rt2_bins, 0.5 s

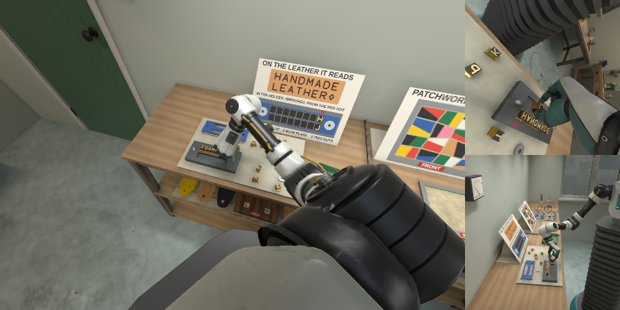R 433 -314 82, 40 7 -91, -50 85 -15, 6, tips 15 31 124, 16 59 126, 7 45 64, -10 43 57, -22 41 52. Base. Head -38 55. Camera 48 -50 739, 45 -36 -82, -62 -78 0

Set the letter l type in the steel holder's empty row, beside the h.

0 126 132 123 130 129 138 255 128 128 128 128 128 128 128 128 127 128 128 128 128 129 127 128 128 128 128 128
